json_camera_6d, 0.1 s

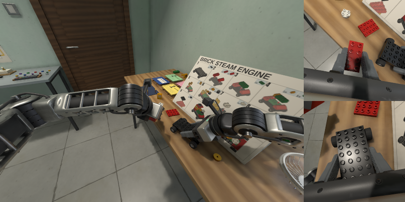R 159 124 442, -43 34 84, 76 -37 53, 64. L 15 54 456, 33 30 89, 86 29 -42, 30. Base. Camera 1131, 0 -82 -57
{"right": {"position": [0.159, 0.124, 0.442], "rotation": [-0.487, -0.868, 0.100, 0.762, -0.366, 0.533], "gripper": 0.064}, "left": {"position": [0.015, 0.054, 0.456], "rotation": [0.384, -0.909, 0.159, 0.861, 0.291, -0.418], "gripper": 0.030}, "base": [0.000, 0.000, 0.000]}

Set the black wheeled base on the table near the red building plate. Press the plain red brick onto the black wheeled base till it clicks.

{"right": {"position": [0.159, 0.124, 0.442], "rotation": [-0.486, -0.868, 0.100, 0.763, -0.366, 0.532], "gripper": 0.073}, "left": {"position": [0.015, 0.054, 0.456], "rotation": [0.384, -0.909, 0.159, 0.861, 0.291, -0.418], "gripper": 0.020}, "base": [0.000, 0.000, 0.000]}
